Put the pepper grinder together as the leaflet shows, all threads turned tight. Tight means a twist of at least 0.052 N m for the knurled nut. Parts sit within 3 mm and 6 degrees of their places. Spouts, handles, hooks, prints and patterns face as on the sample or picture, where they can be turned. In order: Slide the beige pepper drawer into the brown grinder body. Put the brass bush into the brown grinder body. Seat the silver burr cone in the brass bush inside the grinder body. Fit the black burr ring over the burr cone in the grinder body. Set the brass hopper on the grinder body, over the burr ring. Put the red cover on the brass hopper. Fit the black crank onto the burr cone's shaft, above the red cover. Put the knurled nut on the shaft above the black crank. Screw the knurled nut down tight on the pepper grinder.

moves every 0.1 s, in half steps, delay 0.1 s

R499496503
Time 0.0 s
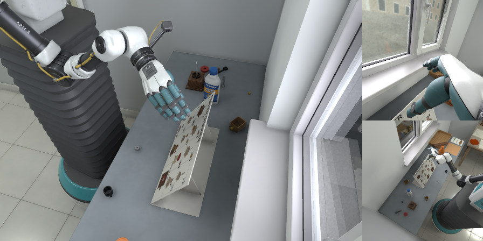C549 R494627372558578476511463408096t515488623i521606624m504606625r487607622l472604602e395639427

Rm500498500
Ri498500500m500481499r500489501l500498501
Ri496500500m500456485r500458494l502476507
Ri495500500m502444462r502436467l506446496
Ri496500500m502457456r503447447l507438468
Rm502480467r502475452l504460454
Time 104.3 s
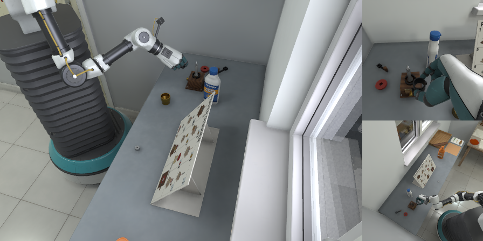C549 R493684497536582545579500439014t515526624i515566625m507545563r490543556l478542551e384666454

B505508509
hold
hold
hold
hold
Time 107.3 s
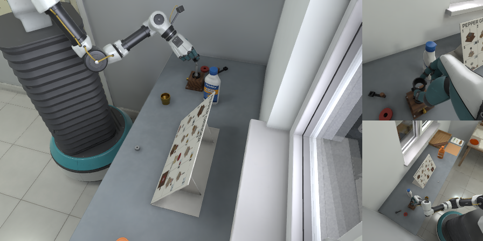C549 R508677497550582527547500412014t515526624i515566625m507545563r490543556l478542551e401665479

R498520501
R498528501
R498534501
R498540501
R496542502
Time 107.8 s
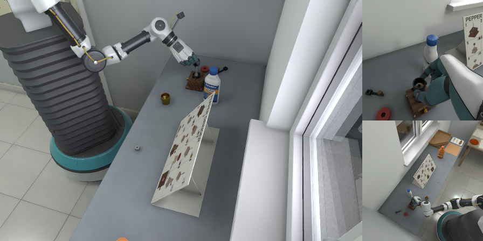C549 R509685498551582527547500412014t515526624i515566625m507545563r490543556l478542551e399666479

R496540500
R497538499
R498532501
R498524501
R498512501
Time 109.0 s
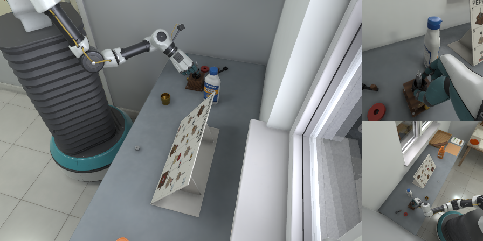C549 R509698498551582527547500412014t515526624i515566625m507545563r490543556l478542551e396667480

R497506499
R498506501
R498508501
R498506501
R498502501
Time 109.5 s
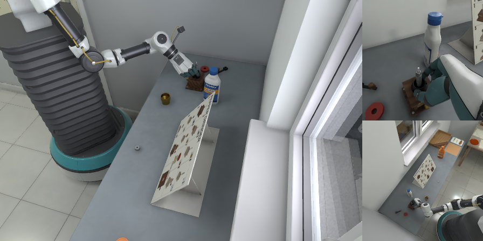C549 R509700498551582527547500412014t515526624i515566625m507545563r490543556l478542551e396667481

hold
hold
R498500501501500502500t501507498i501493498
Rt500499500i499500500
Rt500498500i500502500
Rt500496500i500504500
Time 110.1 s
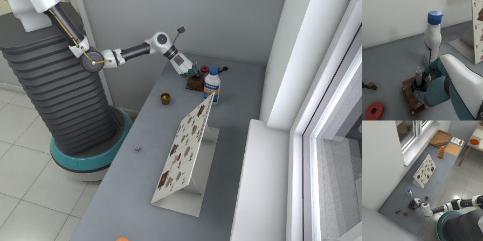C549 R509701498551582527547500412015t515525624i516566625m507545563r490543556l478542551e396667481

Rt500490500i500512500m500499503r500499502l500499501
R498496501t500484500i500519500m500499507r501497503l501497503
Ri500515500m500498507r500499505l500499504
Rt500492500i500508500m500499507r500499503l500499503
Rm500500505r499501505l500499506
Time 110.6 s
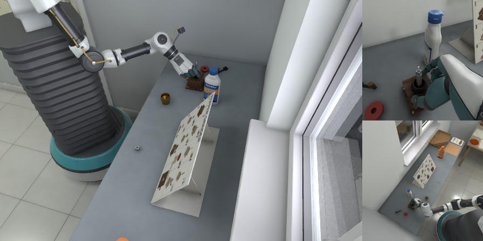C549 R509701498550582527547500412035t515513624i515582625m507544567r490541558l478540553e396667481

Rr500499505
Rm500501502r500499505
hold
hold
hold
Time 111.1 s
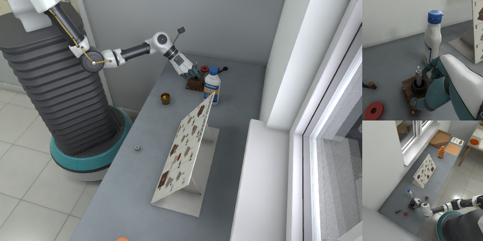C549 R509701498550582527547500412042t515508624i515586625m507544574r490540566l478539559e396667481

R492488497
R483472493
R474448488
R471426486
R461420479500502500500
R447432470500508500500
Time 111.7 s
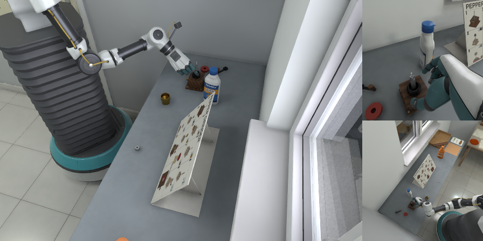C549 R505692495550582527547500412042t515508624i515586625m507544574r490540566l478539559e394667476

R436464461500516500500
R425502453500522500500
R418528447500526500500
R416536444500528500500
R416536444500528500500
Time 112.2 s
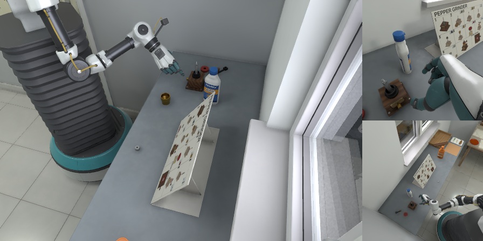C549 R490686486553582521536501407042t515508624i515586625m507544574r490540566l478539559e383668465

R417536445498528501500
R421536450498526501500
R433538455500524500500
R454538467500518500500
R483536484500510500500
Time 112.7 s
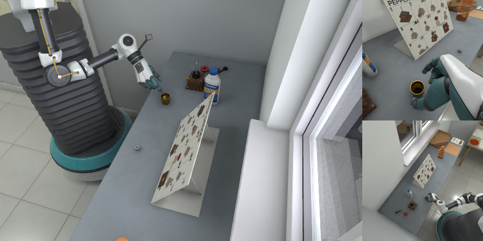C549 R467697469557582506510501401042t515508624i515586625m507544574r490540566l478539559e366666456

R500526496
R504512503
hold
hold
hold
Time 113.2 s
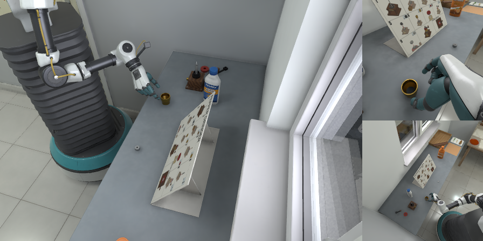C549 R465703467557582504506501400042t515508624i515586625m507544574r490540566l478539559e364666456

hold
hold
R503498501
hold
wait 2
R509510504
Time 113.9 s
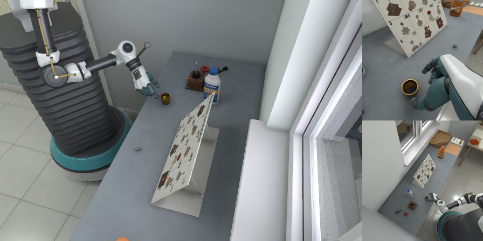C549 R466703467557582504506501400042t515508624i515586625m507544574r490540566l478539559e365666456

R521524505498502501500
R527532505
R526532503
R521526503
R517518503
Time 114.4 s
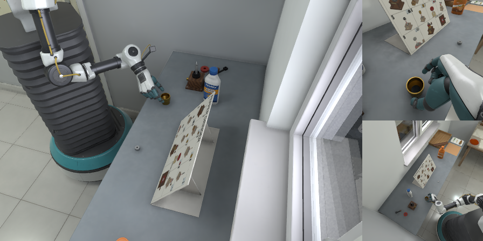C549 R470709467557582503505500400042t515508624i515586625m507544574r490540566l478539559e369668460

R508510503
hold
hold
hold
R498496501t500512500i500487500
R500496500499498498500
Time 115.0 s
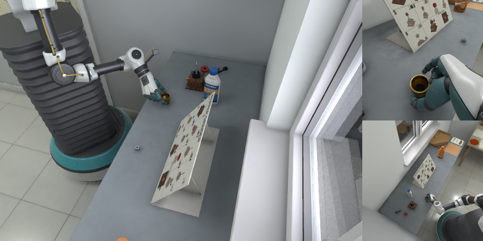C549 R473712468557582503505500400042t515508624i515586625m507544574r490540566l478539559e370668461

Rt500511500i500488500
Rt500509500
Rt501498500i500499500
Rt501502499i500495499r500500499
Rt501507498i501489498m500500497r500500497l501501498
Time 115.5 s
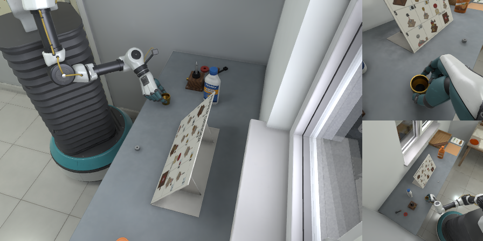C549 R473712468558582503506500400027t515517625i515574626m507544574r490540566l478539559e370668461

Rt500512498i501487497l501501497
Ri501489498m500500497r500500497
Rt500514498i501488498m500500497r500500497l501501498
Rm500500497l501501498
R494486501m500500497r500500497l500501498
R487466500t501513498m500500497l500500498
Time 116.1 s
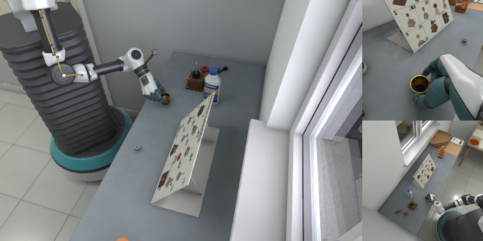C549 R473712467558582503506500400025t515518624i515572625m507544569r490540561l479540556e370668461

R485444505500498500500i502487497m500500497r500501497l500500498
R489428514500494500500
R514422529500488500500m500500497r500501498l500501498
R552428541498484501500
R577430551498480501500
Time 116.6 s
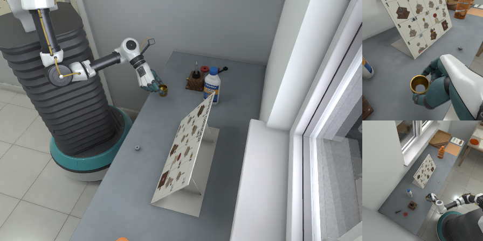C549 R471698470557582506510500401025t514518624i515572625m507544565r490541558l478541553e370667458

R581432556500474500500m500501499r500501499l500501499
R578428557500470500500
R571426556500468500500
R566424556502470499500r499501499
R562428552502474499500
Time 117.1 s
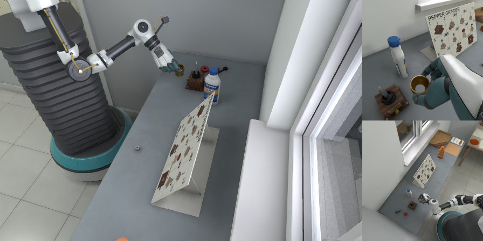C549 R491681484554582519533500406025t514518624i515572625m507545563r490542557l478542551e388667466

R550452542499480498500
R533490526499488498500
R516512514500494500500
hold
hold
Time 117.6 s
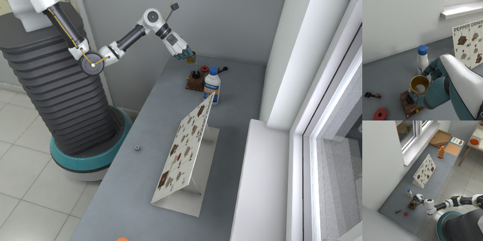C549 R503673494550582527547500412025t514518624i515572625m507545563r489543556l478542551e398665473

hold
hold
hold
R496496500
hold
hold
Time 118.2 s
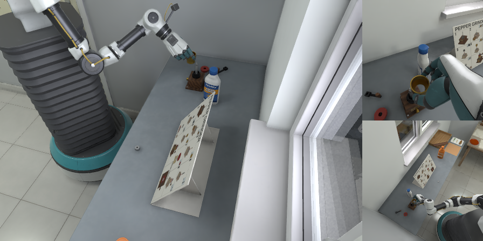C549 R503674494550582527547500412025t514518624i515572625m507545563r489543556l478542551e398665473

hold
R508492507
R521492514501500497500
R527494518
R524498517
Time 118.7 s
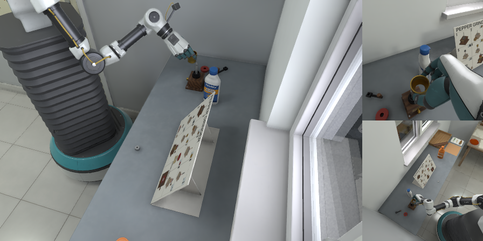C549 R505673495551582527547500412025t514518624i515572625m507545563r489543556l478542551e400665475

R514502511
R508504507
R502512504
R498520501
R497532499
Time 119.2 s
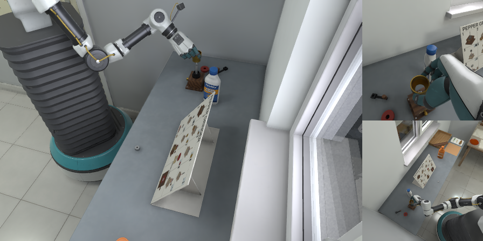C549 R509675498551581527547500412025t514518624i515572625m507545563r489543556l478542551e402665479

R498538501
R498542501
R496540502
R496534502
R496528500
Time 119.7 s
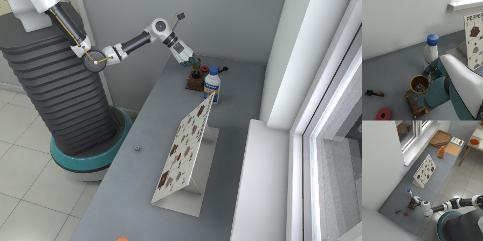C549 R509686498551582527547500412025t514518624i515572625m507545563r489543556l478542551e399666479

R497520499
R497516499
R498510501
R498508501
R498506501
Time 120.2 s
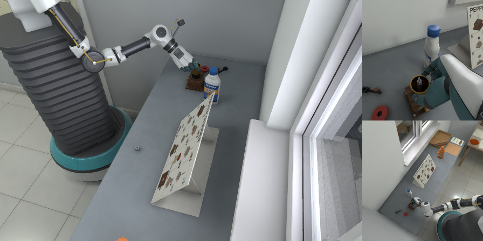C549 R509693497551581527547500412025t514518624i515572625m507545563r489543556l478542551e397667480

R498506501
hold
hold
hold
Rt501507499i500494499
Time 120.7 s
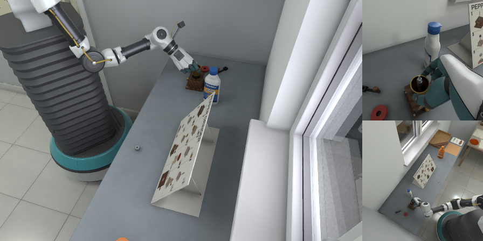C549 R509694498551581527547500412025t514518624i515572625m507545563r489543556l478542551e397667480

Rt501500500i500499500
Rt500498500i500502500
Rt500496500i501504500
Rt500490500i501511500m500499503r500499502l500499501
Rt500491500i500511500m500499507r501497503l501498505
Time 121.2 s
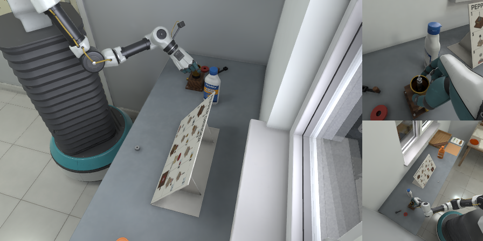C549 R509694498551581527547500412030t515515624i515575625m507545563r489543556l478542551e397667480

Rt500495500m500498507r500498506l500499503
Ri499502500m500499507r500499504l501498505
Rm500500505l500500503
Rt500501500r500500502l500500502
Rr500500502l500500502
